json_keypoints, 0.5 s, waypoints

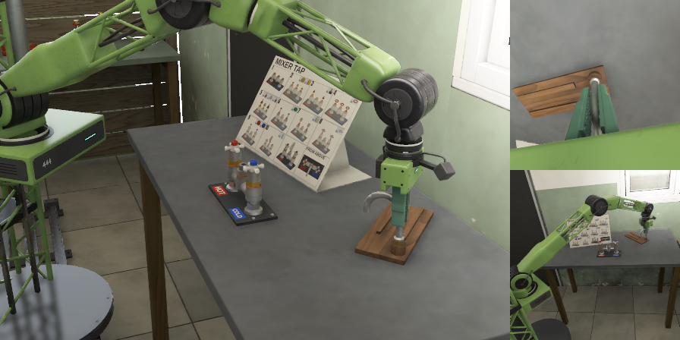R 1098 -259 68, 5 -1 -100, -17 -99 0, 12. Base. Camera 1164 -1295 616, -29 87 -40, 95 32 0
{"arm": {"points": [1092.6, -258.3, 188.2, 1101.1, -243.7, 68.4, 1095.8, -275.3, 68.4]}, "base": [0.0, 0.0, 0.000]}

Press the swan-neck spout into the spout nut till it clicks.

{"arm": {"points": [1039.1, -237.9, 231.8, 1043.6, -229.2, 111.8, 1042.9, -249.2, 112.0]}, "base": [-0.1, 0.2, 0.000]}
